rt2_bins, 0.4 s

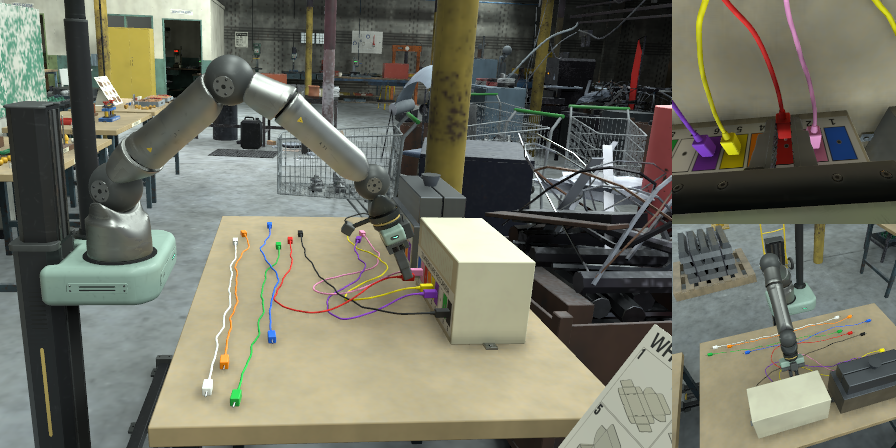R 694 -123 67, 39 0 -92, 0 100 0, 14. Base. Camera 408 -1395 533, 9 96 -27, 100 -9 3

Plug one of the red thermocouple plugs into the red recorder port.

0 139 128 128 128 128 128 255 128 128 128
